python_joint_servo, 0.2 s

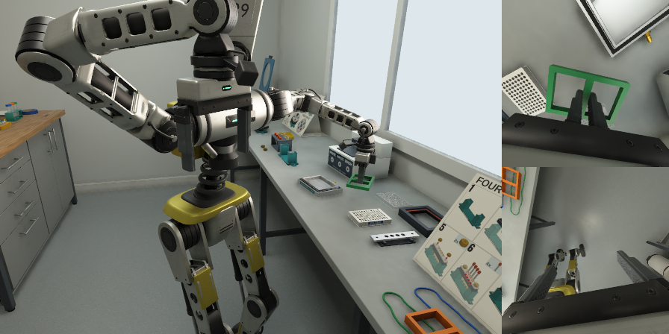R joints -12 128 35 102 -49 98 -149, 356 -315 432, 0 0 -100, 0 -100 0, 110. L joints 104 109 -119 106 -99 76 13, 254 532 91, -1 0 -100, -24 97 0, 11. Torso joints 447. Base. Camera 740 -666 604, -62 70 -35, 75 67 0
right.servo_j([-0.202, 2.241, 0.607, 1.782, -0.851, 1.710, -2.599])
right.gripper.move(0.110)
left.servo_j([1.820, 1.894, -2.085, 1.847, -1.726, 1.332, 0.231])
left.gripper.move(0.011)
torso.move(0.447)
base.move(0.000, 0.000, 0.000)

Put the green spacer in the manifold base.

right.servo_j([-0.203, 2.240, 0.607, 1.783, -0.852, 1.708, -2.599])
left.servo_j([1.801, 2.007, -2.067, 1.894, -1.757, 1.338, 0.330])
left.gripper.move(0.008)
